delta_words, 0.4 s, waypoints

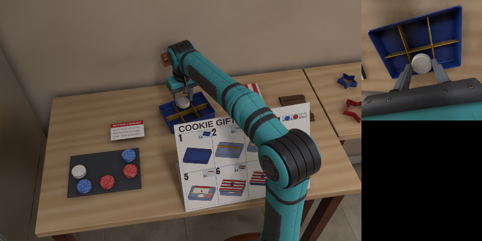R -25 1029 980, 0 100 0, -91 0 -41, 47. Base. Camera 1088, -3 76 65, 100 3 0

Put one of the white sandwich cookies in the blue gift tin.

R right 1 down 15 tipaway 0 open 15 B500500500
